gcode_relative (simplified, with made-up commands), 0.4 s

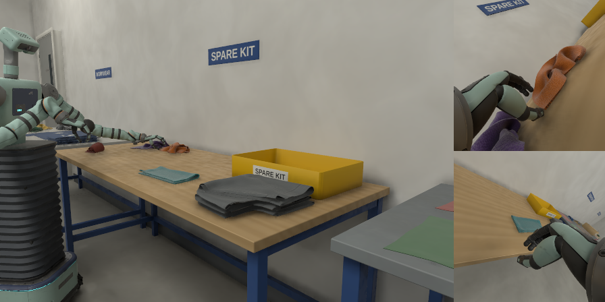R 465 -151 162, 17 20 -96, 98 -2 17, 21, tips 12 22 104, 17 56 105, 4 56 105. L 614 574 28, 66 7 -75, -74 -7 -67, 39, tips 13 -14 105, 18 -66 105, 3 -66 105. Base. Camera 1228 -1586 349, -8 98 -16, 100 8 0

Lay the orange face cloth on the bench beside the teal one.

T1 G91 G1 X0.0 Y0.0 Z0.0 A0.0 B0.0 C0.0 S21.6
T2 G91 G1 X2.0 Y2.2 Z-0.6 A0.0 B-0.4 C1.2 S41.9
T2 M100 (thumb) -0.1 1.1 -0.3
